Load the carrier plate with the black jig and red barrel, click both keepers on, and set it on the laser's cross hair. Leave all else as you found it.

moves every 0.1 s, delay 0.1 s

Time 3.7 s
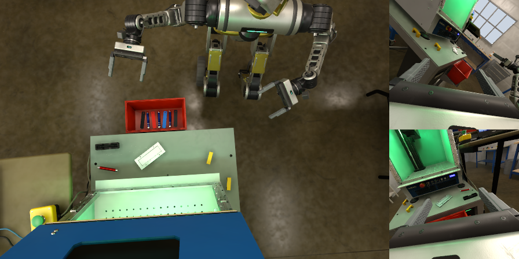C582 R434767337484513402401498516110e482810426 L574793317413507451453458578110e650808407

hold
B504500506
B515500520
B529501538
R501501497 B540502552
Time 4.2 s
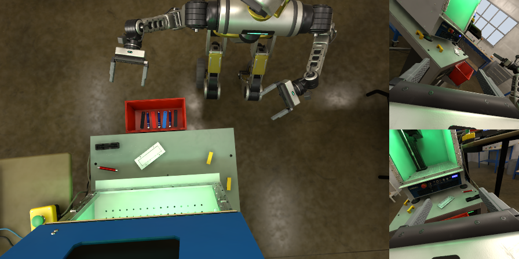C582 R437767328488512401401498512110e481810421 L577792314415507447449459576110e650808407

L501501499 B545502559
L501500500 B544502559
B538502551
B527501536
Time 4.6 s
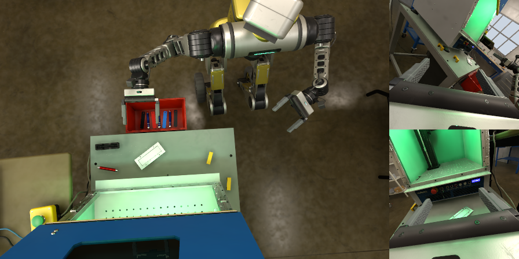C582 R453767289505513401400498494110e480810390 L593793299426507433437458566110e648808404

B513501517
hold
R499499502 L499499501
R499500501
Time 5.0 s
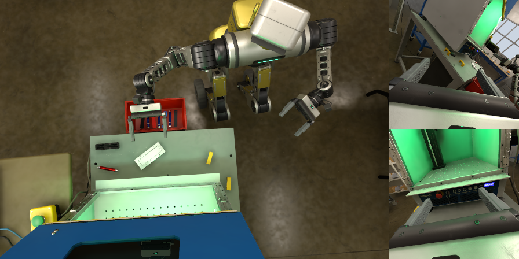C582 R458767279510513401401498490110e481810377 L598792295429507430434459563110e648808403

hold
hold
R493506499504500500500
R484512498508500501500
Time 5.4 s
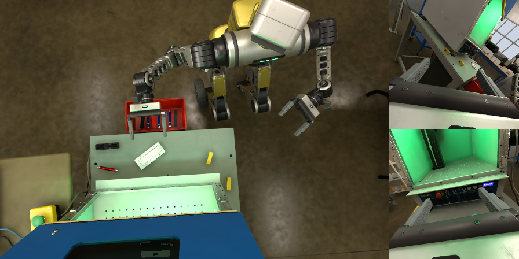C582 R458767279510513401401498490110e481810377 L598792296429507430434459563110e648808403

R474518497512500501500
R466523497515501501500
R461525496518501502500
R459525496519501502500
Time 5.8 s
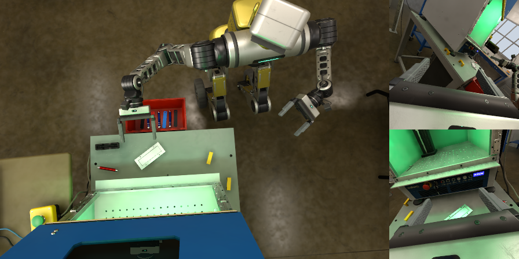C582 R445776278509532406401499490110e471805377 L598792296429507430434459563110e648808403

R458525497519501501500
R458526498519501502500
R459526498519501502500
R459526497520501502500
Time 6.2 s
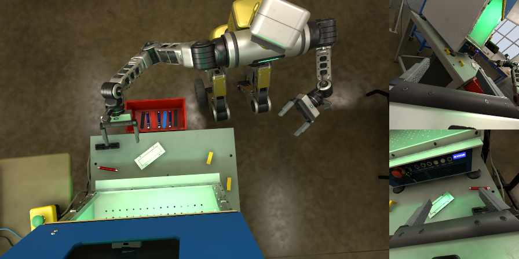C582 R427787276507558419400499490110e457794374 L598792296429507430434459563110e648808403

R460527498519501502500
R463528499518501501500
R470528500516501501500
R477525500514501502500
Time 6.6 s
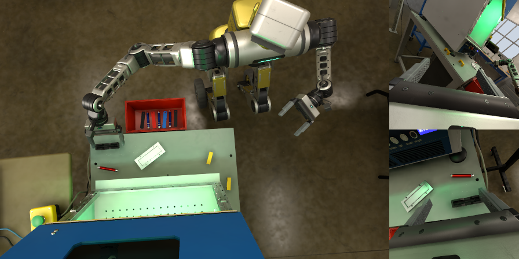C582 R410799275506578438400500491110e446782367 L598792296429507430434459563110e648808403

R485522500511501502500
R493518501507501501500
R498510501
R499503500501500500500
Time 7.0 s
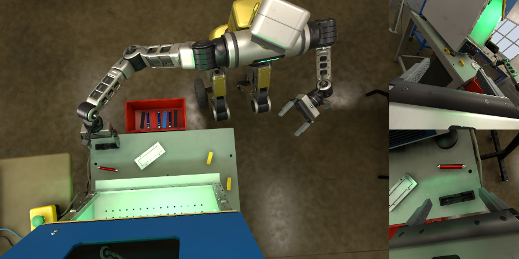C582 R405808276504586450400500492110e442776362 L598792296429507430434459563110e648808403

hold
hold
R501506500
R500513500
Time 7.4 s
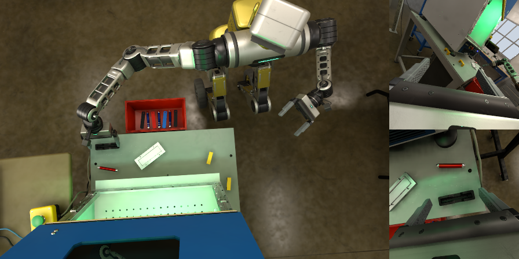C582 R405808276504587450400500492110e442776361 L598792296429507430434459563110e648808403

R500518500
R500519500
R500515500
R499511500
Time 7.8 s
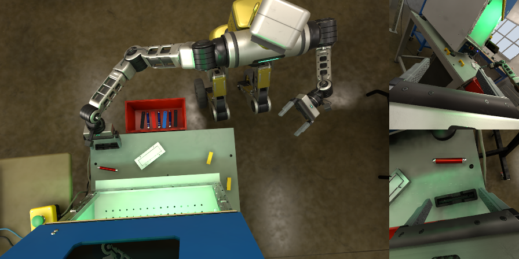C582 R405816276504587450400500492110e443778362 L598792296429507430434459563110e648808403

R500506500
hold
hold
R500500500500500500460
R500500500500500500460
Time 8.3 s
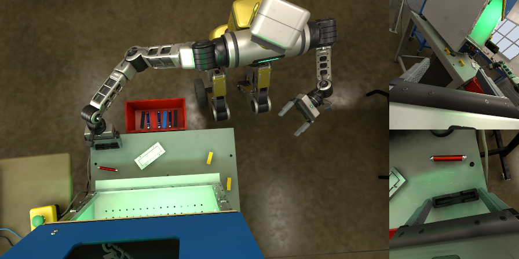C582 R405818275504587450400500492110e443779362 L598792296429507430434459563110e648808403

R500500500500500500460
R500500500500500500490
R500500500500500500490
R500500500500500500490
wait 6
R500500501
hold
hold
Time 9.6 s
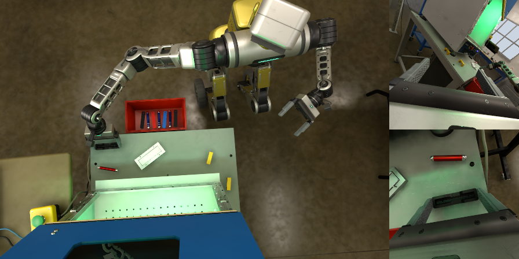C582 R405818276504587450400500492103e443779362 L598792296429507430434459563110e648808403

hold
R500491500500499500500
R503482500500497500500
R513479497500494500500
R524480494500491500500
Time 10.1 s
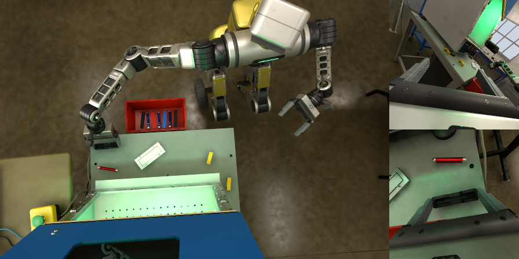C582 R405814276505587450401500490103e443778362 L598792296429507430434459563110e648808403

R537483491500487500500
R547487489500485500500
R552491488500484500500
R553494488500483499500
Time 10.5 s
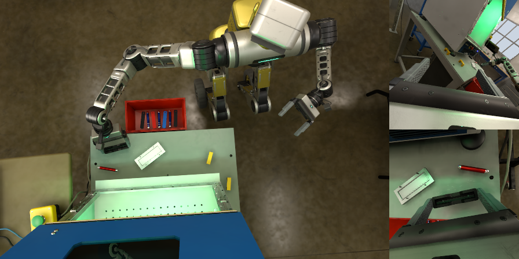C582 R420807272513587452404499472103e442777362 L598792296429507430434459563110e648808403

R552497488500483499500
R549500489500484499500
R542505490500487499500
R533510492500489500500
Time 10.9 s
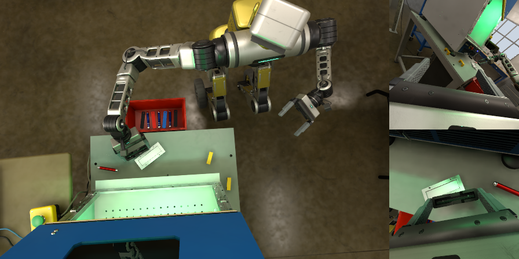C582 R443806267525587457414500450103e442776360 L598792296429507430434459563110e648808403

R520514496499492500500
R508515498499495500500
R502510500
R500503500
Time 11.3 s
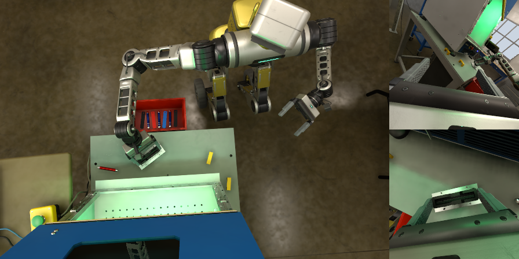C582 R452811265530587460421500439103e442776358 L598792296429507430434459563110e648808403

hold
hold
R499503500
R499506500501500499500
R500507500
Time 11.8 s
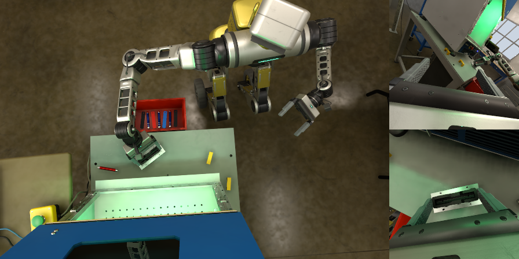C582 R452812265530587460421499439103e442777358 L598792296429507430434459563110e648808403

R500507500
R500506501
R500504500
hold
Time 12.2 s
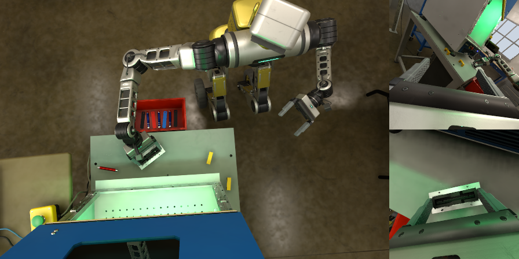C582 R452815265531587461421501439103e442777358 L598792296429507430434459563110e648808403

R500501500500500500500
hold
hold
R500501500500500500510
hold
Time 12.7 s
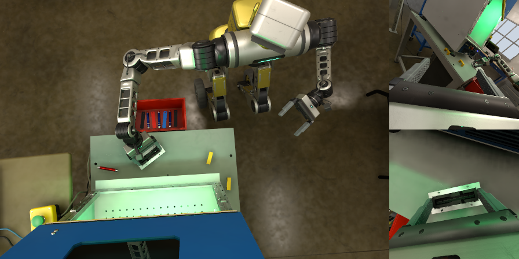C582 R452816265531586460421500439103e442777358 L598792296429507430434459563110e648808403

hold
hold
R500495500
R499488500
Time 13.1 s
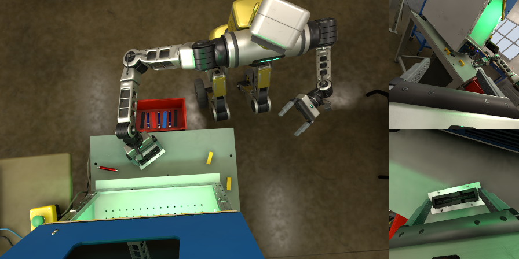C582 R452816265531586460421500439110e442777358 L598792296429507430434459563110e648808403

R494484498500501500500
R485486494500503500500
R474491492500506500500
R467496494500511500500
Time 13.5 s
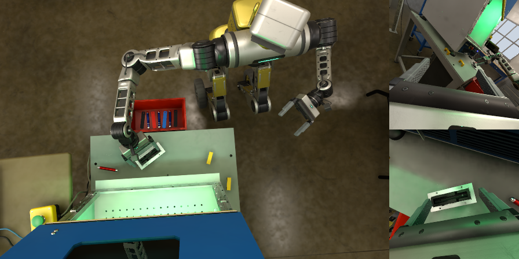C582 R448810263529586459419500442110e441776357 L598792296429507430434459563110e648808403

R465498499500515500500
R468499504500518500500
R472500506500519500460
R476501506500519500460
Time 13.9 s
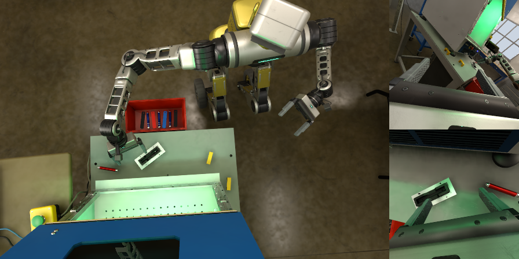C582 R433809264520586454407501462110e441775357 L598792296429507430434459563110e648808403

R478501503500519501460
R479500500500519501469
R481500496500519500500
R483501493500519500500
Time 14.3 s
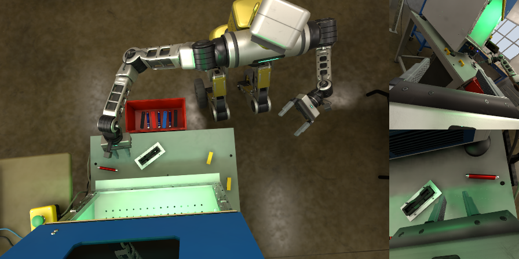C582 R424809264505586450401500490039e442777359 L598792296429507430434459563110e648808403

R485501492500518500500
R486501491500518500500
R487501491500519500500
R488501491500519501500
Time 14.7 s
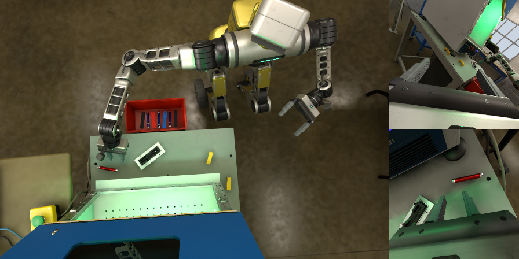C582 R417810261492586451402501518039e441776357 L598792296429507430434459563110e648808403

R489501491500519501500
R489501491500519500500
R490502492500519500500
R491502493500519500500
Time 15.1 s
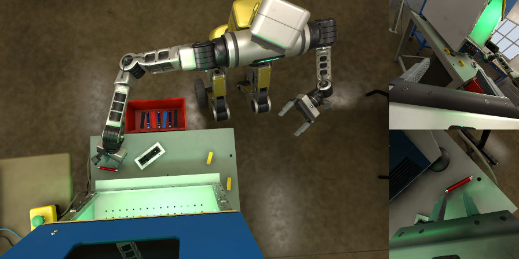C582 R412810257477586455411500545039e440773352 L598792296429507430434459563110e648808403

R491501493500518500500
R491502493500518500500
R492503493500519500500
R493503493500519500500
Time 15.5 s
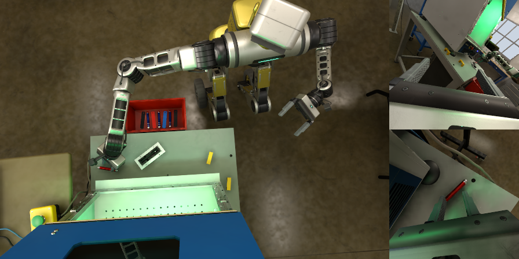C582 R408811254466587463427500568039e439769346 L598792296429507430434459563110e648808403

R494503494500519500500
R494504494500518500500
R494504495500517500500
R494503498500515500500
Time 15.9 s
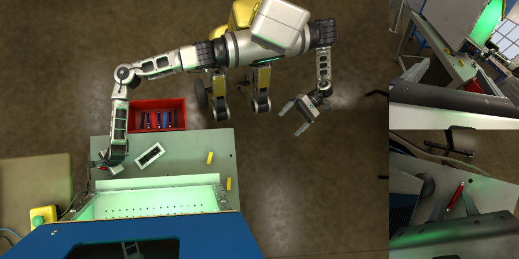C582 R405813251456587476452500587039e438759335 L598792296429507430434459563110e648808403

R496505500500512500500e503502488
R499507500500509500500
R500504499500505500500
hold
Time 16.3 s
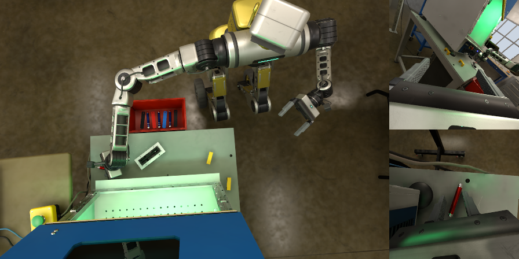C582 R404815251453587482464500593039e439760332 L598792295429507430434459563110e648808403

R500501500
hold
hold
R501504501
R501508501
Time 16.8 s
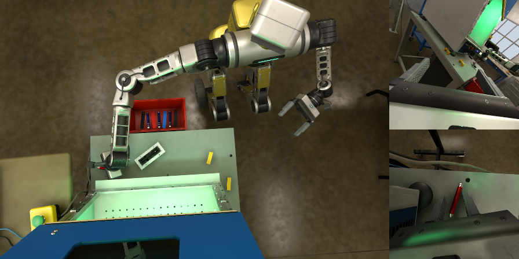C582 R404815250453587482464500593039e439761332 L598792296429507430434459563110e648808403

R501509501
R500507500
R500504500
hold
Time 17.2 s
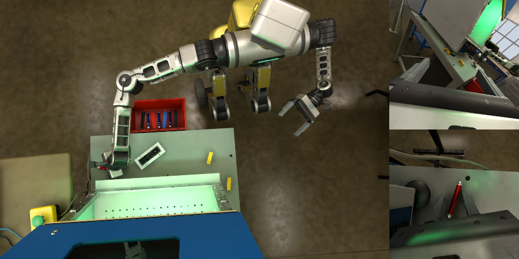C582 R404818251453587482464500593039e440763332 L598792296429507430434459563110e648808403

hold
R500500500500500500461
hold
hold
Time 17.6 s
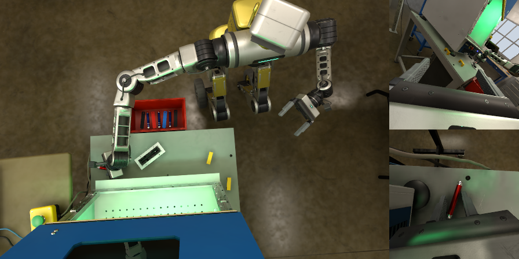C582 R404819251453587482464500593019e440763332 L598792296429507430434459563110e648808403

hold
hold
hold
R500494501
R501487502
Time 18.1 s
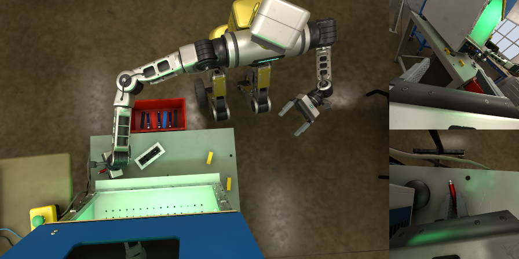C582 R405818251453587482464500593012e440763332 L598792296429507430434459563110e648808403

R505486507e493469506
R512490509500498500500e493442504
R518494515500497500500e500423498
R522496525500497500500e506428500
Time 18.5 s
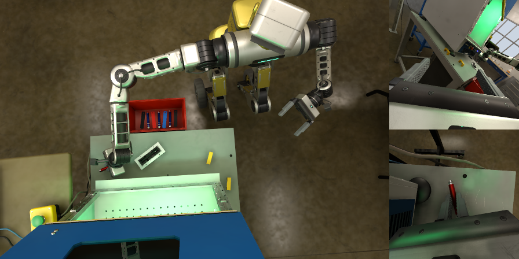C582 R408813254453586481462500593012e437749333 L598792295429507430434459563110e648808403

R526498531501497499500
R532497528501496499500
R538495521501495499500
R541491508500494499500
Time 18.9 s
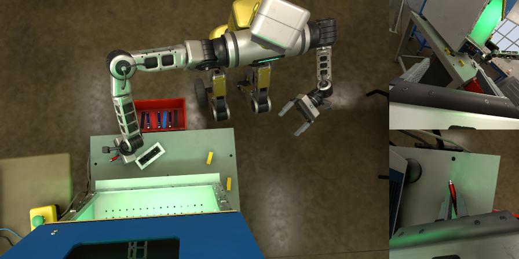C582 R421812266454586479457500590012e440723335 L598792296429507430434459563110e649807403

R542488497500493500500
R543488490500491500500
R543491490500491500500
R539497495500492500500e499506494
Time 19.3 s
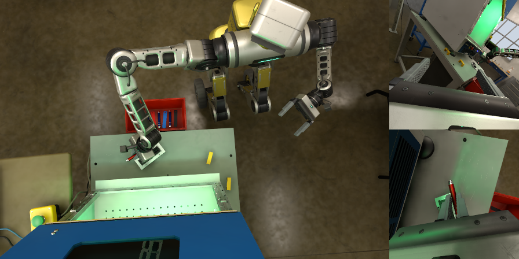C582 R439807265457587474447500585012e442719336 L598792296429507430434459563110e649807403

R531504501500493500500
R519510502500494500500
R509512501
R503508501500498499500
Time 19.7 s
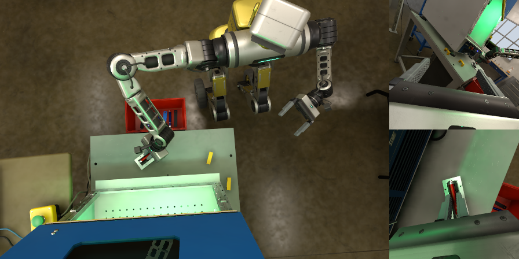C582 R451810265460586470439499580012e441723333 L598792296429507430434459563110e649807403

hold
hold
hold
R500503500
R500506500499501501500
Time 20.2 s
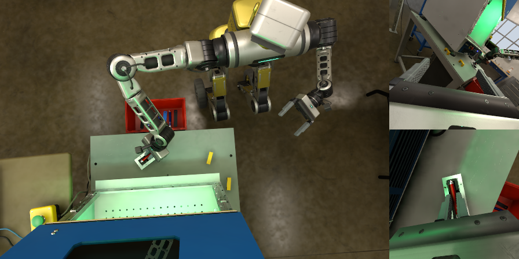C582 R451811265461587469438500579012e441724333 L598792296429507430434459563110e649807403

R499508500
R500507500
R500505500
R500504500
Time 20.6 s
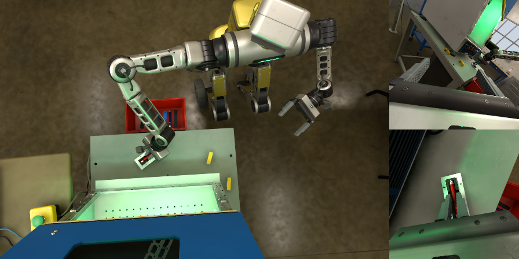C582 R451814265460586469439500579012e440727333 L598792296429507430434459563110e649807403

hold
hold
R500501500500500500511
hold
